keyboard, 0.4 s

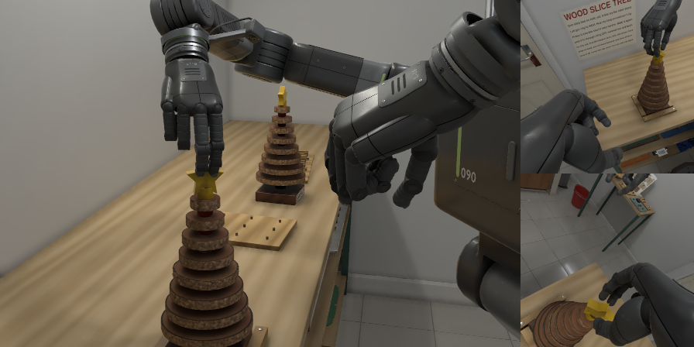R -72 204 764, 0 100 1, 23 1 -97, 25, tips 15 27 125, 23 66 126, 6 67 125, -10 40 66, -22 39 60. L 104 160 502, 7 91 40, 99 0 -16, 20, tips 15 -22 124, 15 -71 126, 7 -43 74, -10 -40 66, -22 -39 60. Base. Camera 432, 0 27 96, 100 -1 0

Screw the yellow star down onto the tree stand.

R> f9 x13 thumb 1 7 0 index 0 -8 0 middle 0 -7 1
